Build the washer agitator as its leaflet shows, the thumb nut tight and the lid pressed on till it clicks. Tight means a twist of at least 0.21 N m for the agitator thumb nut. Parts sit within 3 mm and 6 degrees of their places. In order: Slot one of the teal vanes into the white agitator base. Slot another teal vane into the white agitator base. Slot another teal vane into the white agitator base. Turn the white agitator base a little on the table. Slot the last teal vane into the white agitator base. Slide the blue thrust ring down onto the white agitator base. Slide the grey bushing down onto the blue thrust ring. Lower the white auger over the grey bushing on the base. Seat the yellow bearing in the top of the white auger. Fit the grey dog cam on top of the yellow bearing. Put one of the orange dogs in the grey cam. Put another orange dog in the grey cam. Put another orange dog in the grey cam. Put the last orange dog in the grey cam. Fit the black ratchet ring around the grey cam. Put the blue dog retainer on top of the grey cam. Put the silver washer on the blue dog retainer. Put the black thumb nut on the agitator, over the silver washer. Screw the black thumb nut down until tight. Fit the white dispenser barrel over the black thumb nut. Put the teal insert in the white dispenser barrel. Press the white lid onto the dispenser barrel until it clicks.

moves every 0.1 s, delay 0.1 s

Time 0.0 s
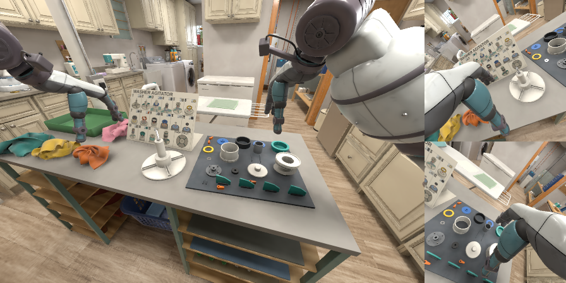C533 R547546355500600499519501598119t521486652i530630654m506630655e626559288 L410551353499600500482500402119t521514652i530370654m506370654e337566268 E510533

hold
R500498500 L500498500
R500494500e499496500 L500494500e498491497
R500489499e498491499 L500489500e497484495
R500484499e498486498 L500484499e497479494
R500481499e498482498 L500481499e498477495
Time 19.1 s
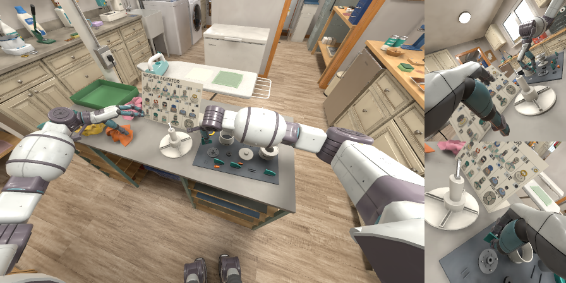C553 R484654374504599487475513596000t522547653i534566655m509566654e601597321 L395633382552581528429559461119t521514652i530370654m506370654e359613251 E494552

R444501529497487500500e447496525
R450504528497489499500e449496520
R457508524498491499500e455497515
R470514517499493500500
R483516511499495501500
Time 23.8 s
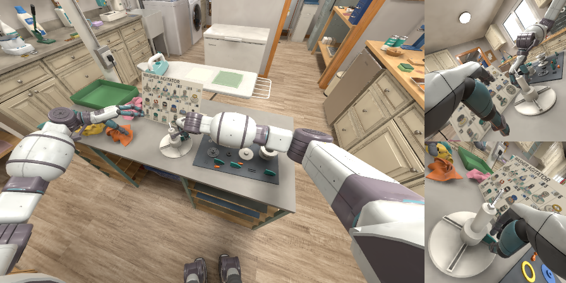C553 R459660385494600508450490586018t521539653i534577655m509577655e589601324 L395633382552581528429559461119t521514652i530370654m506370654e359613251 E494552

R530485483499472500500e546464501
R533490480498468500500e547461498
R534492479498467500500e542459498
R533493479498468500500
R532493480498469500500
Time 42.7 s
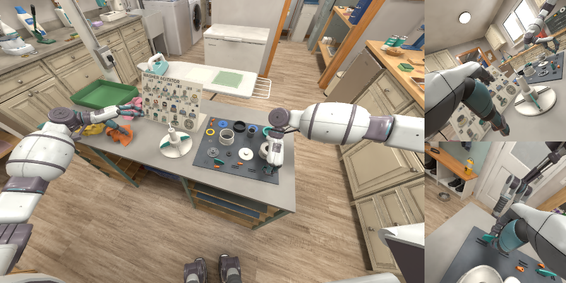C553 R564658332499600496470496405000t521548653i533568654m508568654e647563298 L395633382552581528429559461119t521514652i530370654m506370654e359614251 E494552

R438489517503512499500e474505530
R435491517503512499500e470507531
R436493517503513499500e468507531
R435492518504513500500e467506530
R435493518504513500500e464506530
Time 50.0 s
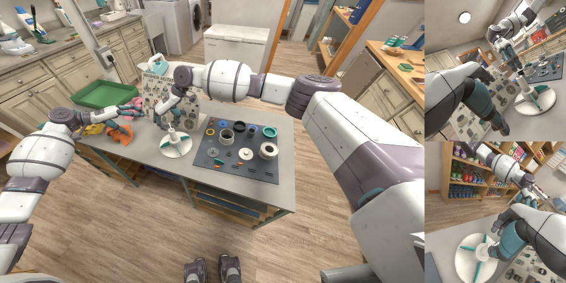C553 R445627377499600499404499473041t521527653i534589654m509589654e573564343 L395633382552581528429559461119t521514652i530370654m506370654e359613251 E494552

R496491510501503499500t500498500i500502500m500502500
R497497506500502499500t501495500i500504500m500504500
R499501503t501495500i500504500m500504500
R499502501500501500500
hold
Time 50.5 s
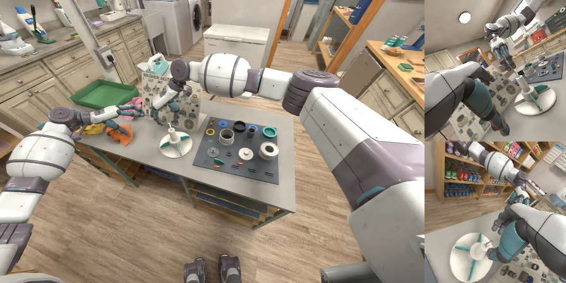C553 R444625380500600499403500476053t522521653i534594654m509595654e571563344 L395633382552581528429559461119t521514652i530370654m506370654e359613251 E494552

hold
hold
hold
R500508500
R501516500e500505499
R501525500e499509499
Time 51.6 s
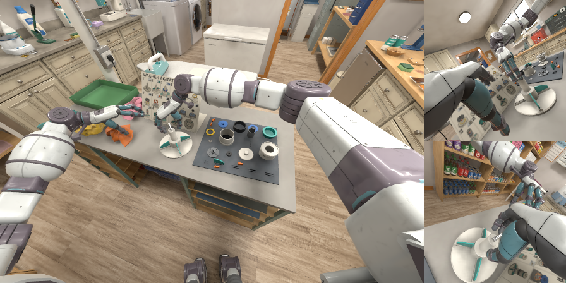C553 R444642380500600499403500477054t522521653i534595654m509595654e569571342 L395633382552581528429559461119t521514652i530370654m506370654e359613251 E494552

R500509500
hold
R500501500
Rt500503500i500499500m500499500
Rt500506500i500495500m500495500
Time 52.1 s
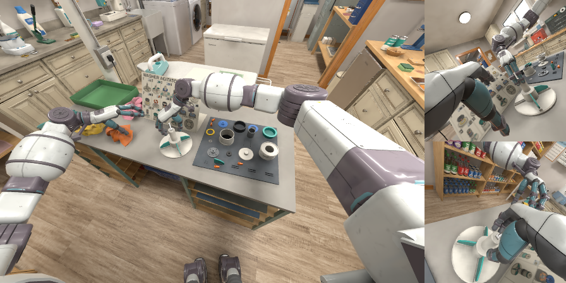C553 R444645380500600500403500477054t522521653i534595654m509595654e569573341 L395633382552581528429559461119t521514652i530370654m506370654e359613251 E494552

hold
Ri500496500m500495500
Rt500503500i500496500m500495500
Ri500496500m500495500
Rt500503500i500496500m500495500
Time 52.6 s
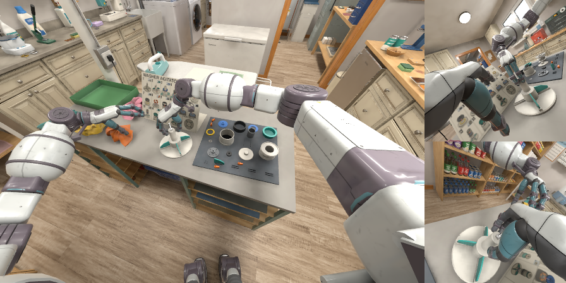C553 R444644380500600500403500477040t522527653i534588654m509587654e569573341 L395633382552581528429559461119t521514652i530370654m506370654e359613251 E494552

Rt499503500i500496500m500495500
Ri500496500m500499500
Rt500503500i500496500m500501500
Rt500503500i500501500
Rt500503500i500501500
Rt500503500
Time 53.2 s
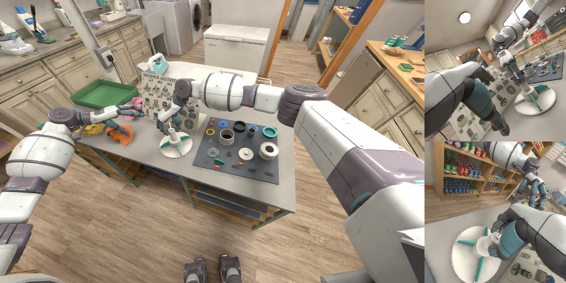C553 R444644380500600500403500477032t521533653i534585655m509586655e569573341 L395633382552581528429559461119t521514652i530370654m506370654e359613251 E494552

R500500500t500503500
Rt500503500
Rt500503500
Rt500503499i500497499m500497499
Rt501514496i499492498m500492497
Rt502524493i498487497m499487496
Rt503526491i498486496m499487495
hold
Rt503526491i499486496
Rm500487496
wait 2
R500496500500502500500
R500493499500505500500e506491501
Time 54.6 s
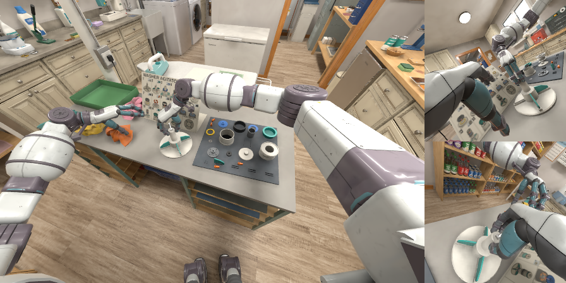C553 R444644380500600500403500477026t522537652i534583654m509584654e569573341 L395633382552581528429559461119t521514652i530370654m506370654e359613251 E494552

R499493499500514500500e511486502
R500494500501522500500
R501497499500526500500
R500496499500527501500
R500496499500527501500
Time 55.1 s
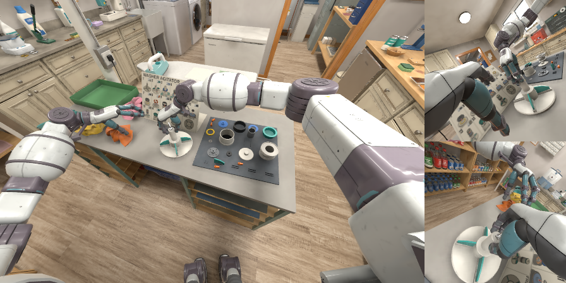C553 R444643380501600499400501510026t522537652i535583654m509584654e575566342 L395633382552581528429559461119t521514652i530370654m506370654e359613251 E494552

R500497499501527500500
R500498499501525500500e503494500
R499497500501521501500
R500501499501512501500
R500504499500505500500
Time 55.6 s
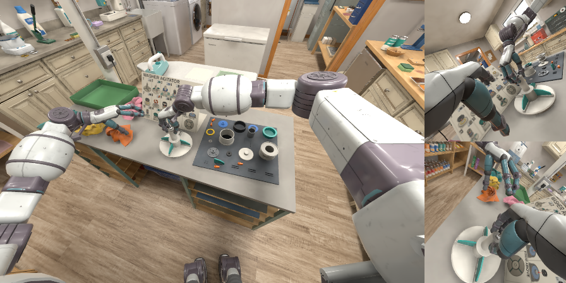C553 R444644380500600500414500551026t522537652i535583654m509584654e577565342 L395633382552581528429559461119t521514652i530370654m506370654e359613251 E494552

R500502500
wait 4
Rt501514497i499493499m500494498
Rt500499500i500499500m500499500
Ri500501500m500501500
hold
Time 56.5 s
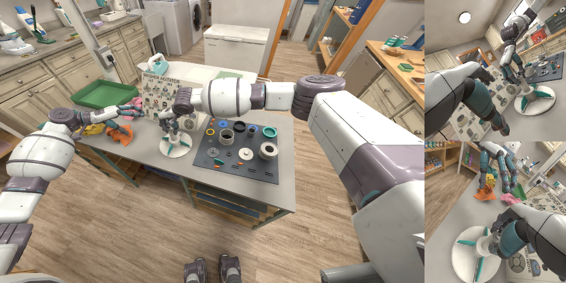C553 R444645380500600500415500552030t522534653i535584654m509585655e577566342 L395633382552581528429559461119t521514652i530370654m506370654e359613251 E494552

Rt500500499i500501500m500501500
Ri500501500m500501500
Rt500495500i500505500m500505500
Rt500489501i499510500m500509500
Ri499508500m500507500
Rt500494501i499504500m500503500
Ri500499500
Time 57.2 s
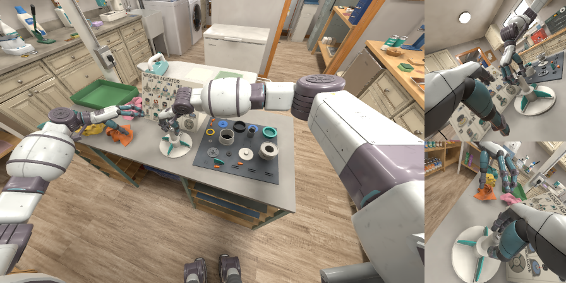C553 R444645380500600500415500552049t522524653i534593654m509593655e577566342 L395633382552581528429559461119t521514652i530370654m506370654e359613251 E494552

Rm500499500
Ri500499500
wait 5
R500498500
R500495500
R500488500
R500480500
R501471500e504482503
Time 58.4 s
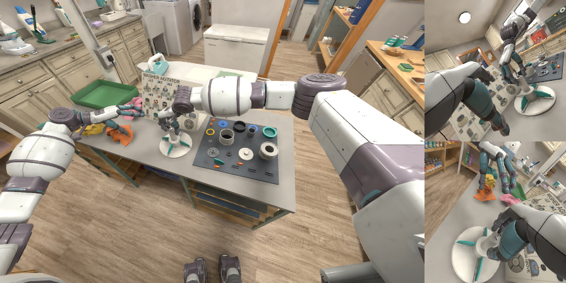C553 R444641380500600500415500552048t521523654i534592654m509592655e577563342 L395633382552581528429559461119t521514652i530370654m506370654e359613251 E494552

R503465499500501500500e506478503
R509465494500505500500t500502499m500499499e513480500
R519470488500511500500t500506499i500498500m500497499e522486497
R532479480500518500500t500502500i500499500m500499500e531494492
R545491473501525501500t500502500i500496500m500497500e538503488
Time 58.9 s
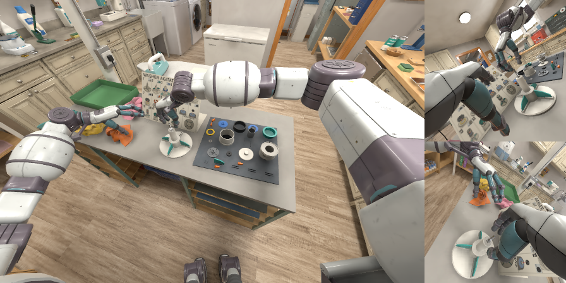C553 R450625376499600500421499561044t522527653i534591654m509591654e587555341 L395633382552581528429559461119t521514652i530370654m506370654e359613251 E494552

R552501469501530501500t500503500i500496500m500496500e540510485
R556511467501532500500i500496500m500496500e536517484
R556516468501532500500t500504500i500496500m500496500e530519483
R555520469501532499500t500503500i500496500m500496500e525520484
R554523470500532499500t500503500i500496500m500496500e520523484
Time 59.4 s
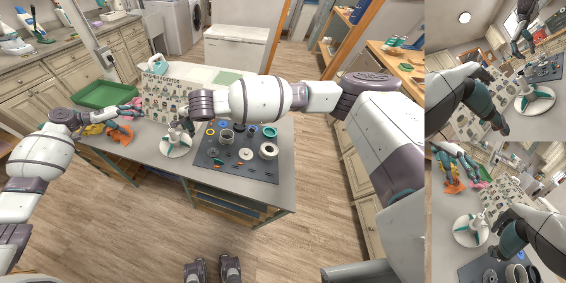C553 R477628360497600503465496594035t522531653i534586654m509586654e606564332 L395633382552581529429559461119t521514652i530370654m506370654e359613251 E494552

R554524470500533499500t500503500i500496500m500496500e517524485
R551526473501530498500t500503500i500496500m500496500e514524485
R545530476501526498500t500504500i500496500m500496500e510525486
R533532482500520498500i500497500e506523488
R520532489500513498500t500501500i500499500m499500500e501520492
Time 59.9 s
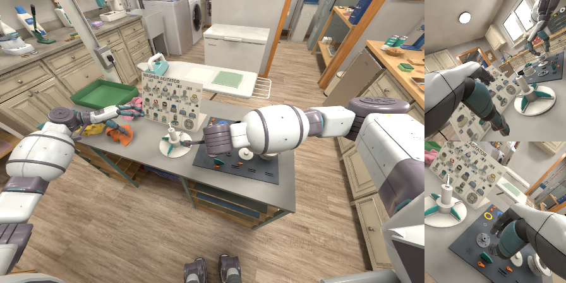C553 R503641346499600505517495598024t522535653i534580654m509579654e615576323 L395633382552581528429559461119t521514652i530370654m506370654e359613251 E494552

R509525495500506498500t500508498i499496499m500496499
R503518497t499502500i500499500m500499500
R501509500t500504499i500498500m500498500
Rt500497501i500501501m500501501
Rt500498501
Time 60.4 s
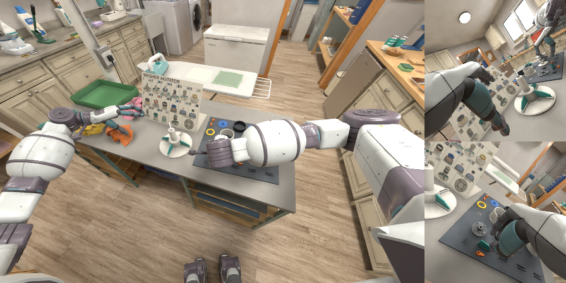C553 R507651344501600505524495597017t522540652i534577654m509577654e614581322 L395633382552581528429559461119t521514652i530370654m506370654e359613251 E494552

Ri500501500
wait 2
R500505501
R501512502
R501521503
R501526504e498509497
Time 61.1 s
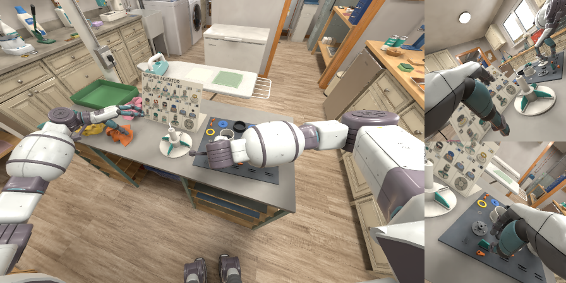C553 R507654345501600505524495597020t521537653i534578654m509578654e614583321 L395633382552581528429559461119t521514652i530370654m506370654e359613251 E494552

R501528502e497509498
R501524501e498509497
R500517500
R500510500
R500505500
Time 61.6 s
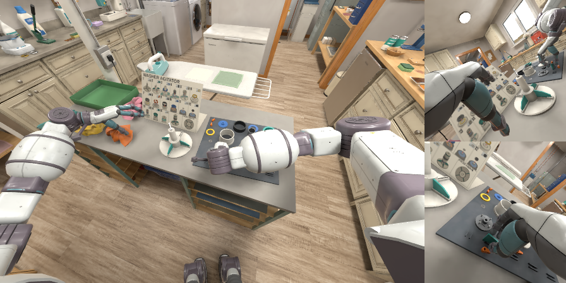C553 R508666346501600505524495597020t521537653i534578654m509578654e613587319 L395633382552581528429559461119t521514652i530370654m506370654e359613251 E494552

hold
hold
R500501500t500503500i500499500m500498500
Rt500506500i500496500m500495500
hold
Rt500506500i500495500m500495500
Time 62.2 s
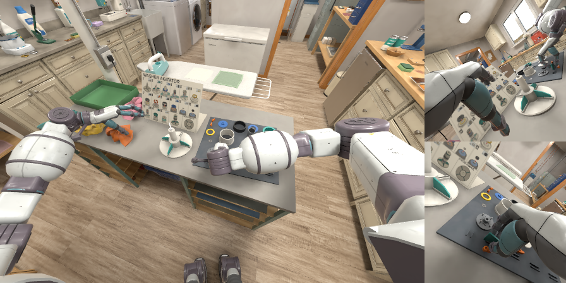C553 R508666345501600505524495597014t521541653i534576655m509575655e613587319 L395633382552581528429559461119t521514652i530370654m506370654e359613251 E494552

Rt500505500i500495500m500495500
Rt500505500i500495500m500495500
Rt500504500i500495500m500495500
Rt500499500i500497500m500499500
Rt501508497i499496498m500496498
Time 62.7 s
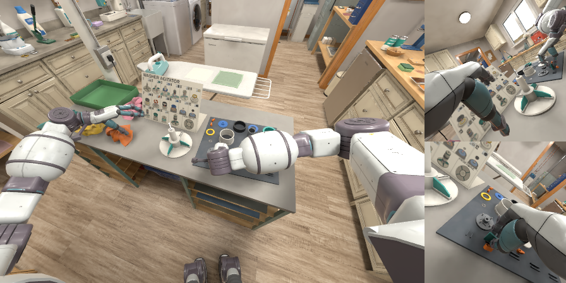C553 R508666346501600505524495597002t521547654i534570655m509569655e613587319 L395633382552581528429559461119t521514652i530370654m506370654e359613251 E494552

Rt502517494i498493497m499493496
Rt503524491i498491496m499490495
Rm499490495
Ri498490496m499489494
hold
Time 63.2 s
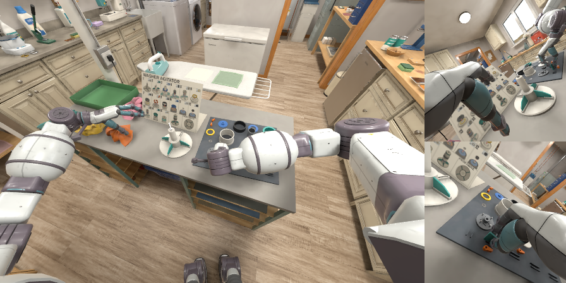C553 R508667345501600505524495597000t521549653i534569654m509568654e613587319 L395633382552581528429559461119t521514652i530370654m506370654e359613251 E494552

hold
R500496500
R499492501
R495484504499497500500
R489479509499492500500e499483508
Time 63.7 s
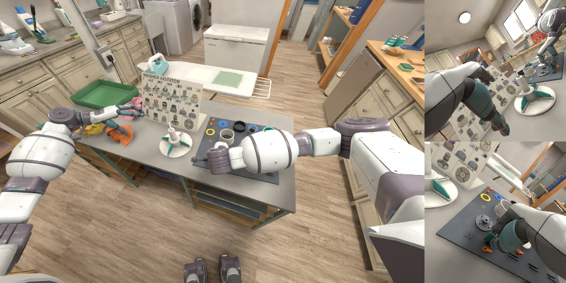C553 R507663346501600505523495597000t521549653i533569654m509568654e613586320 L395633382552581528429559461119t521514652i530370654m506370654e359613251 E494552

R479476519498485500500e497476513
R469477528496478500500e494472515
R459480535495472500500e489471517
R453482541494468500500e483470520
R451487545494466500500e477473521
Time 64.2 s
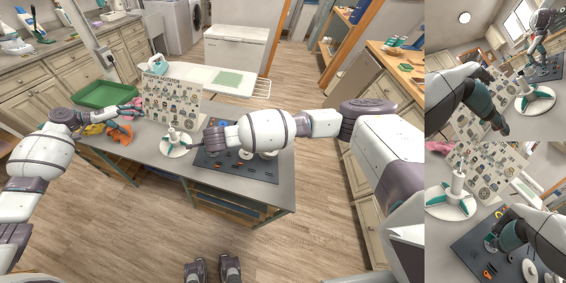C553 R490653361502600498482502598000t521549653i533569654m509568654e607572329 L395633382552581528429559461119t521514652i530370654m506370654e359613251 E494552

R450491546495465500500e470475522
R449492547495466499500
R450495545495467499500
R453499540496468499500e450481520
R458502536497470498500e448482517
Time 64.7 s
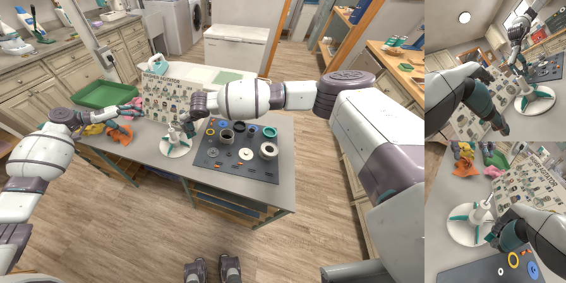C553 R464650383510599491429513569000t521549653i533569654m509568654e586559341 L395633382552581528429559461119t521514652i530370654m506370654e359613251 E494552

R461506532498472498500e447494513
R464513528498473498500
R471521521498478498500
R480522514499485499500
R490519507500492500500
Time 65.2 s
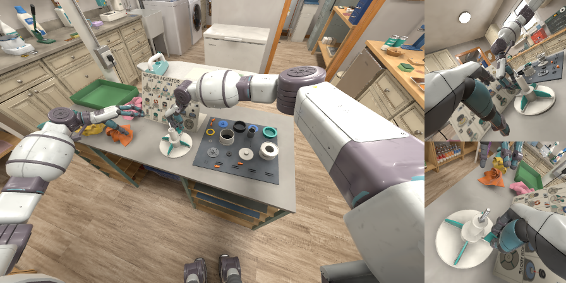C553 R448657396518598493408519533000t521549653i533569654m509568654e560564344 L395633382552581528429559461119t521514652i530370654m506370654e359613250 E494552

R497513503501497500500
R500507501
hold
hold
hold
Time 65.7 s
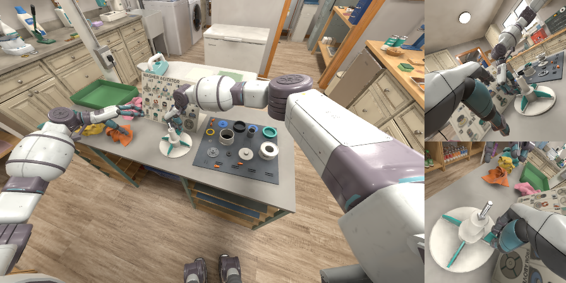C553 R447661397518598494407519531000t521549653i533569654m509568654e558567344 L395633382552581528429559461119t521514652i530370654m506370654e359613251 E494552

hold
hold
R500502498500499501500
R500504496
R499506494499498501500
R499506495499498501500
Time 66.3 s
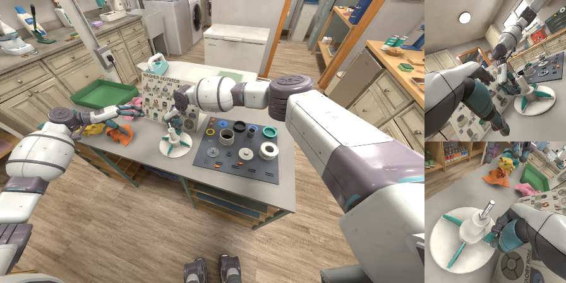C553 R447662396517598494406518530000t521549653i533569654m509568654e558568344 L395633382552581528429559461119t521514652i530370654m506370654e359613251 E494552

R499506497
R500504499
R499502501
R498501501
R497501501
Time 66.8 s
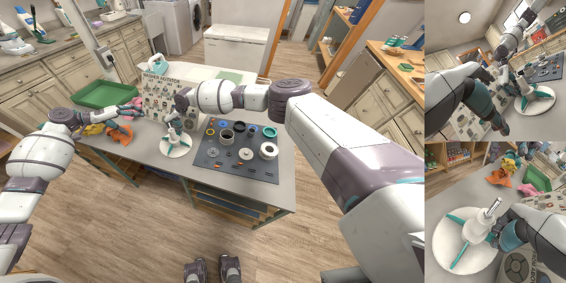C553 R446664395517598493406518528000t521549653i533569654m509568654e558570343 L395633382552581528429559461119t521514652i530370654m506370654e359613251 E494552

R498501500500500501500e499499500
R501501499502500507500e514503498
R505502499504500513500
R509503498505500516500
R509504498505500515500
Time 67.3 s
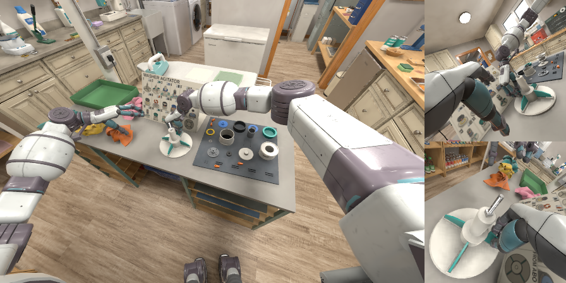C553 R447665395505600497404506528000t521549653i533569654m509568654e567574342 L395633382552581528429559461119t521514652i530370654m506370654e359614251 E494552

R505504499503500510500
R502505499
R500503500
Rt502522491m499490495
hold
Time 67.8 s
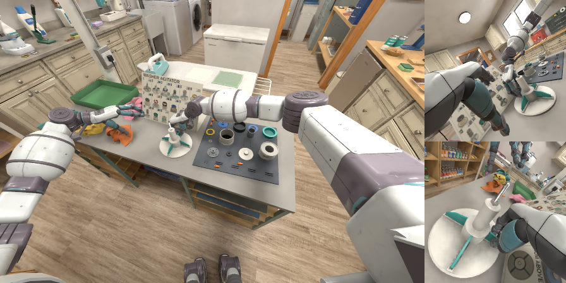C553 R448666395494600501404494528000t521549653i533569654m509568654e573577339 L395633382552581528429559461119t521514652i530370654m506370654e359613251 E494552

hold
hold
hold
Rt501516494i499492497m499492496
R500500500t500506498i500497499m499497499
Rt500499500i500501500m500501500
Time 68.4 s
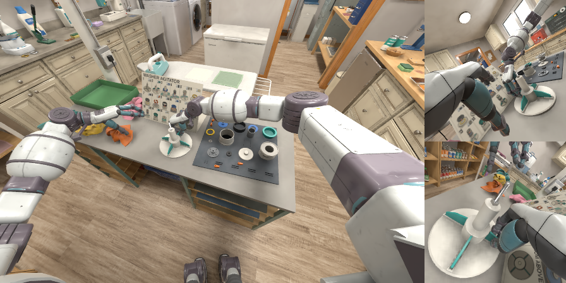C553 R448666395494600500404494528000t521549653i534569654m510568654e573577339 L395633382552581528429559461119t521514652i530370654m506370654e359613251 E494552

hold
Ri499501500m500501500
Rt500500499i500501500m500501500
Rt500498500i500503500m500503500
R500499500t500493500i500507500m500507500
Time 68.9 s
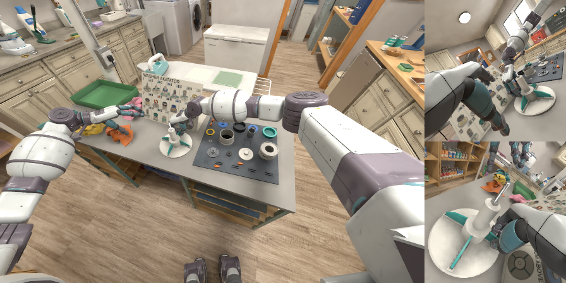C553 R448666395494600500404494528005t521546653i533572654m510571654e573577339 L395633382552581528429559461119t521514652i530370654m506370654e359613251 E494552

R500492500t500492501
R500483500t500494500i500503500e504488503
R500479500t500498500e504485504
R500480500
R500488500
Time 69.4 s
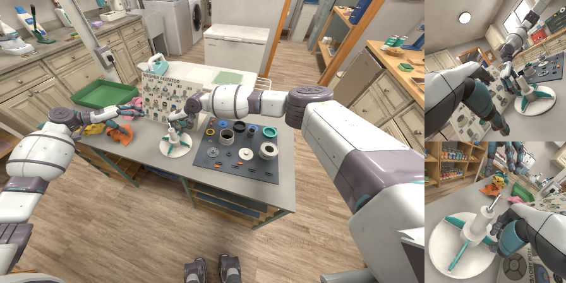C553 R448659395494600501404494528017t521539653i533577654m510577655e575572341 L395633382552581528429559461119t521514652i530370654m506370654e359613251 E494552

hold
hold
hold
hold
Rt500494501i500508502m499496497
Rt499479503i497525504m498483482
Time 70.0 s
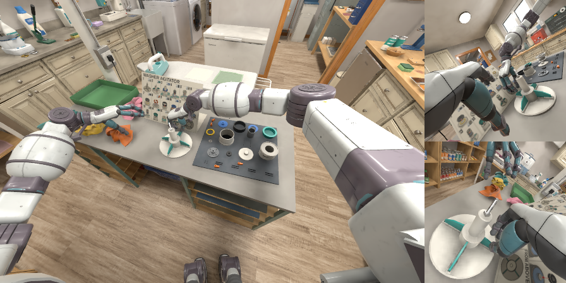C553 R448657395494600500404494528018t521538653i533578655m509576654e575572341 L395633382552581528429559461119t521514652i530370654m506370654e359613251 E494552

Rt500463502i494539502m498475460
Rt501459499i491538498m499485451
Rt501470497i493529494m501496461
Rt501480496i494515495m501501479
Rt500490498m501500491
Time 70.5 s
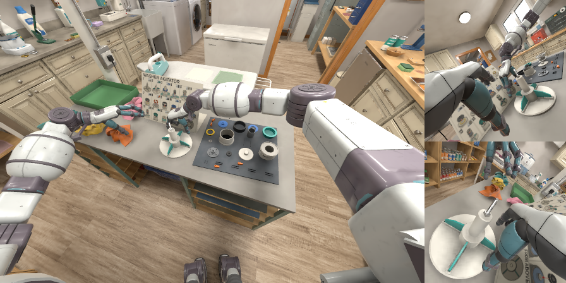C553 R448657395494600500404494528080t522491653i524628653m508555597e575572341 L395633382552581528429559461119t521514652i530370654m506370654e359613251 E494552

hold
hold
hold
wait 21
R502498500
R506496501500501500500t500505502i500495502
